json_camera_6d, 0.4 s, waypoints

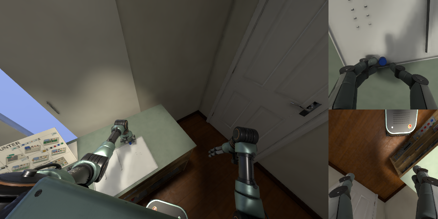R 346 274 639, 0 69 72, -97 -17 16, 126, tips 0 -75 146, 12 74 147, -12 74 147. L -290 266 907, 0 70 72, -95 21 -21, 27, tips 0 22 145, 12 -21 147, -12 -22 146. Base. Head 14 46. Camera 1664, 0 -69 -72
{"right": {"position": [0.346, 0.274, 0.639], "rotation": [-0.235, 0.699, -0.675, -0.972, -0.169, 0.163], "gripper": 0.126, "thumb": [0.000, -0.075, 0.146], "index": [0.012, 0.074, 0.147], "middle": [-0.012, 0.074, 0.147]}, "left": {"position": [-0.290, 0.266, 0.907], "rotation": [0.299, 0.685, -0.664, -0.954, 0.214, -0.209], "gripper": 0.027, "thumb": [0.000, 0.022, 0.145], "index": [0.012, -0.021, 0.147], "middle": [-0.012, -0.022, 0.146]}, "base": [0.000, 0.000, 0.000], "head": [0.237, 0.801]}

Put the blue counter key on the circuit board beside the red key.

{"right": {"position": [0.346, 0.274, 0.639], "rotation": [-0.235, 0.699, -0.676, -0.972, -0.169, 0.163], "gripper": 0.126, "thumb": [0.000, -0.075, 0.146], "index": [0.012, 0.074, 0.147], "middle": [-0.012, 0.074, 0.147]}, "left": {"position": [-0.290, 0.280, 0.923], "rotation": [0.301, 0.690, -0.658, -0.954, 0.217, -0.208], "gripper": 0.027, "thumb": [0.000, 0.023, 0.145], "index": [0.012, -0.021, 0.147], "middle": [-0.012, -0.022, 0.146]}, "base": [0.000, 0.000, 0.000], "head": [0.237, 0.801]}
